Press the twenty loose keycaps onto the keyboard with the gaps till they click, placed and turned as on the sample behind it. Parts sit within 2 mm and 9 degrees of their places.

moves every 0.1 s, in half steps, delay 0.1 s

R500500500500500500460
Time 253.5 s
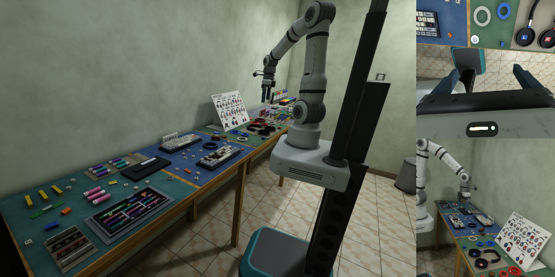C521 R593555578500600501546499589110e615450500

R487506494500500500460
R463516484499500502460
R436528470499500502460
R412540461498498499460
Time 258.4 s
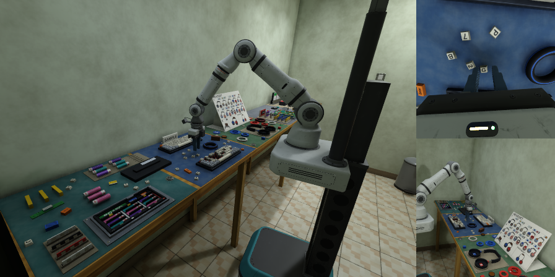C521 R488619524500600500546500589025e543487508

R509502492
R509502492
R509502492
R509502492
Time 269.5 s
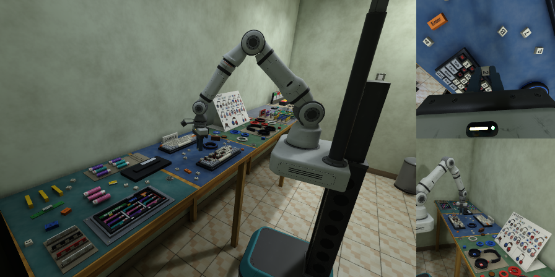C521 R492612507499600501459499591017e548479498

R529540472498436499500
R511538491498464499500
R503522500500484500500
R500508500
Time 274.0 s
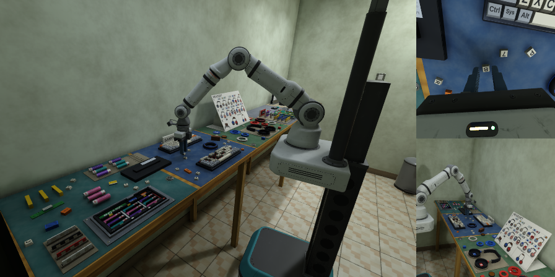C521 R470619512500600500539500592025e536495501

R515542492
R505536497
R503524500
R502510501
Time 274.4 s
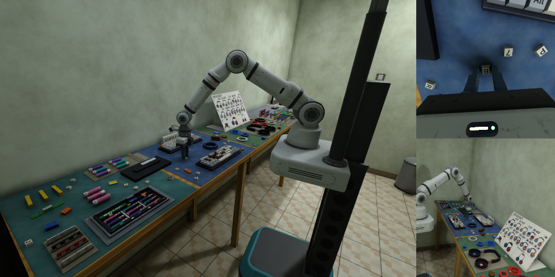C521 R473627511500600500539500592025e534498501

hold
hold
R500502500500500500490
hold
hold
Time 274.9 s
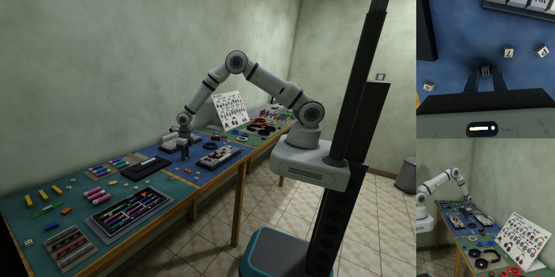C521 R473628511500600500539500592024e533499501

hold
hold
hold
R501484498500500500491
R501466498500496500500
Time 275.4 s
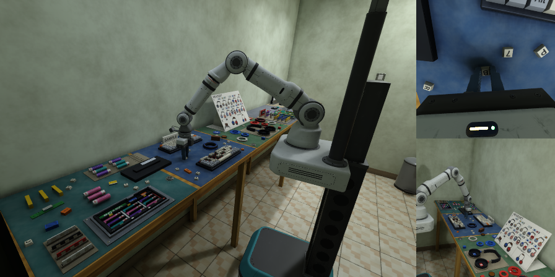C521 R473628511500600500539500592017e533499501

R503454500500482500500
R508452499500468500500
R517450499500448500500
R530452499500432500500
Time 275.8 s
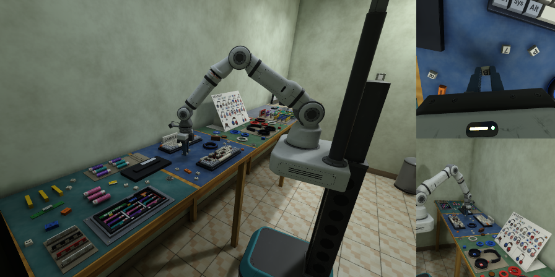C521 R473619511500600500527500596017e537493500

R543462500499420502500
R554474499498414499500
R561488497498412499500
R562496496500412500500
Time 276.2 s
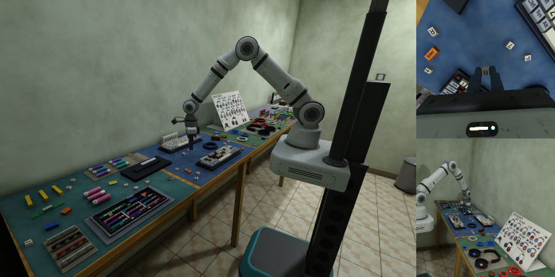C521 R480612511499600500480500598017e544484500

R564500497500410500500
R564500497500410500500
R562500498500410500500
R562498498500410500500
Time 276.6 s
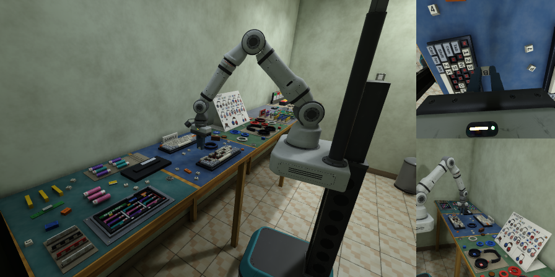C521 R495611510500600500419500559017e550478499

R564498497500412500500
R564500497500412500500
R562502498500410500500
R561506497500410500500
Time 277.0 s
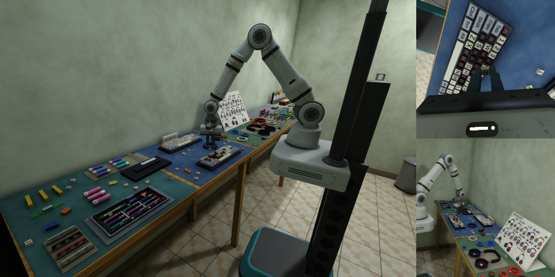C521 R507611509500600500400500506017e556472499

R555512498500414500500
R547518498498420499500
R533524499498432499500
R521530500500448500500
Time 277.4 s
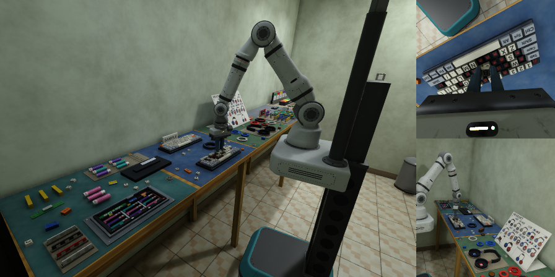C521 R520613508500600500420500440017e559470500

R508528499500468500500
R504524498500484500500
R500514500
hold
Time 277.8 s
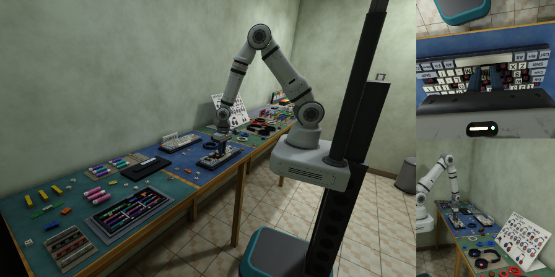C521 R523619508500600500439500421017e555473501

hold
hold
R500500500500500500510
R500500500500500500505
hold
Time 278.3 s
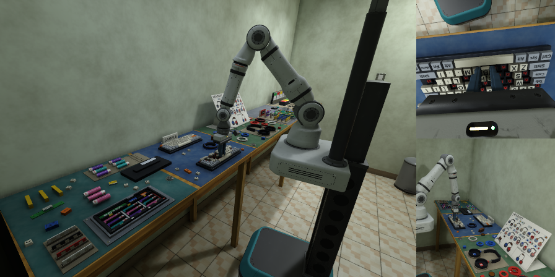C521 R523620508500600500439500420020e554474501

hold
hold
hold
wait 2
R500496500
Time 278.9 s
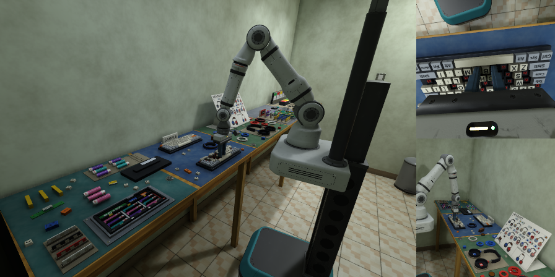C521 R523620508500600500439500421022e554474501

R500494500500500500484
hold
hold
hold
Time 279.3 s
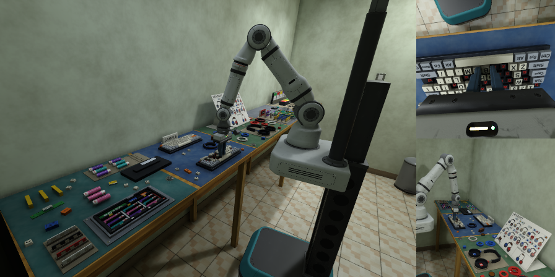C521 R523619508500600500439500421018e555473501

hold
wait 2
R500508500
R500514500
R500514500
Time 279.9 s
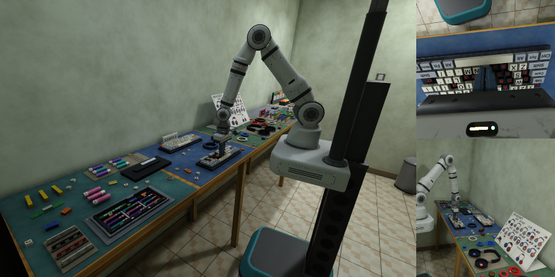C521 R523619508500600500439500421002e555474501

R500516500
R500518500
R500520500
hold
